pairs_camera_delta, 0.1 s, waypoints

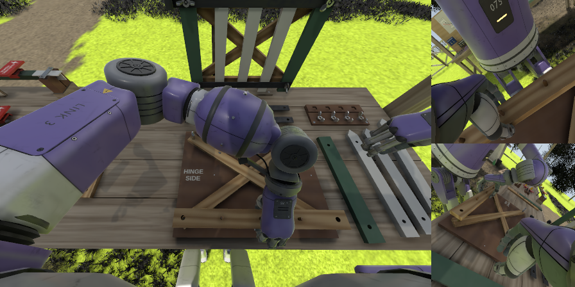R 430 18 381, 0 50 87, -100 -2 2, 20, tips 15 29 125, 24 64 126, 6 64 126, -10 40 66. L 114 195 372, 0 50 87, 3 -87 50, 40, tips 15 -19 124, 21 -74 125, 4 -74 125, -13 -74 121. Base. Head 0 60. Camera 1332, 0 -50 -87

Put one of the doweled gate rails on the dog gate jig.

R: position x=+0 y=+0 z=+0 rotation rx=+0.0 ry=-0.1 rz=-0.3 grip=-1 thumb thumb_x=+0 thumb_y=+0 thumb_z=+0 index index_x=+0 index_y=+1 index_z=+0 middle middle_x=+0 middle_y=+0 middle_z=+0 ring ring_x=+0 ring_y=+0 ring_z=+0 | L: position x=+0 y=+5 z=+7 rotation rx=+0.1 ry=+0.0 rz=+0.0 grip=-14 thumb thumb_x=+1 thumb_y=-25 thumb_z=-6 index index_x=+0 index_y=+14 index_z=-3 middle middle_x=+0 middle_y=+6 middle_z=-2 ring ring_x=+0 ring_y=+2 ring_z=+0 | base forward=+0 left=+0 turn_left=+0.0 | head pan=+0.0 tilt=-0.2
